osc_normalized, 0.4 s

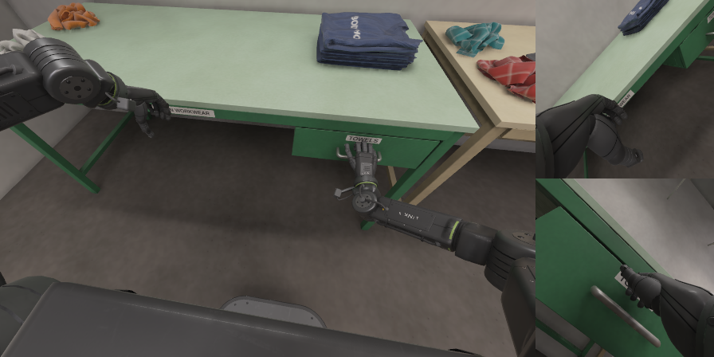R 640 -208 663, 82 0 -57, 57 0 82, 0, tips 54 80 67, 20 68 88, 4 71 94, -11 66 89, -28 76 91. L 487 335 862, 1 0 -100, -99 15 -1, 51, tips 12 -8 105, 18 -71 105, 3 -71 105, -11 -71 102, -23 -73 92. Base. Head 9 54. Camera 125 12 1205, 57 9 -81, 15 -99 0

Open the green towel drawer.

[0.009, -0.001, -0.095, 0.000, 0.000, 0.000, 1.00, 0.000, 0.000, 0.000, 0.000, 0.000, 0.000, 0.000, 0.000, 0.000, 0.000, 0.000, 0.000, 0.001, 0.000, 0.005, 0.000, 0.000, 0.000, 0.000, 0.000, 0.000, -0.26, 0.000, 0.000, 0.000, 0.000, 0.000, 0.000, 0.000, 0.000, 0.000, 0.000, 0.000, 0.000, 0.000, 0.000, 0.000, 0.000, 0.000, 0.000, 0.000, 0.000]
